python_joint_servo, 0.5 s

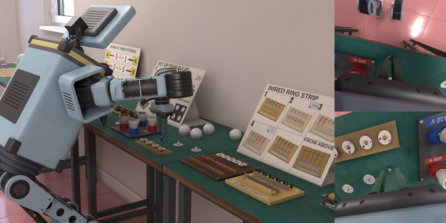R joints 137 55 -107 127 94 -81 75, 418 -229 47, 0 1 -100, 7 100 1, 28. L joints 117 32 -87 138 86 -94 102, 319 100 35, 0 0 -100, 7 100 0, 9. Torso joints 323. Base. Camera -726 -1790 603, 58 78 -24, 80 -60 1
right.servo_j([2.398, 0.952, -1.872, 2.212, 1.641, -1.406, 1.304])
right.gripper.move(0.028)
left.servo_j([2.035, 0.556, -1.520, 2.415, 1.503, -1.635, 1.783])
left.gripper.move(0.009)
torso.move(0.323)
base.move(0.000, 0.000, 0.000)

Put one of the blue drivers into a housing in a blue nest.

right.servo_j([2.396, 0.952, -1.874, 2.211, 1.639, -1.404, 1.304])
left.servo_j([2.160, 0.433, -1.398, 2.136, 1.681, -1.714, 1.640])
left.gripper.move(0.000)
